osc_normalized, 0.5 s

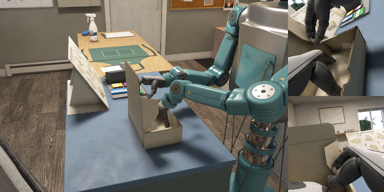R 588 -78 971, 61 64 -47, 79 -47 38, 28, tips 15 24 124, 21 65 124, 4 70 125. L 548 -13 864, 3 -1 -100, -77 63 -3, 96, tips 15 14 122, 21 -106 124, 4 -110 125. Base. Camera 808 801 1430, -23 -86 -45, -97 26 0

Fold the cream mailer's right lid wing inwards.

[0.138, 0.064, -0.013, -0.010, -0.047, -0.055, 0.37, 0.000, 0.000, 0.000, 0.002, 0.019, 0.005, 0.000, 0.000, 0.000, 0.000, 0.000, 0.000, 0.000, 0.000, 0.000, -0.90, 0.001, -0.007, 0.002, 0.000, 0.000, 0.000, -0.001, 0.026, 0.001, 0.000, 0.000, 0.000]
